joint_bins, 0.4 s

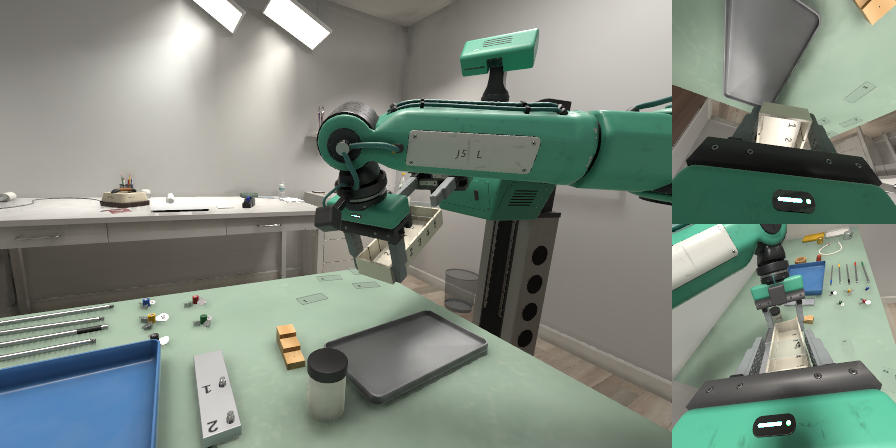R joints 89 -13 -93 102 -157 84 94, 483 300 1043, 78 46 -43, 49 -87 -6, 59. L joints 80 54 -79 84 106 -104 63, 577 357 940, -36 -21 -91, 51 -86 0, 64. Torso joints 602. Camera 788 765 1091, -31 -93 -19, -95 31 5

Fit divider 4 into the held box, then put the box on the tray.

133 127 124 128 131 128 131 113 128 128 128 128 128 128 128 124 129
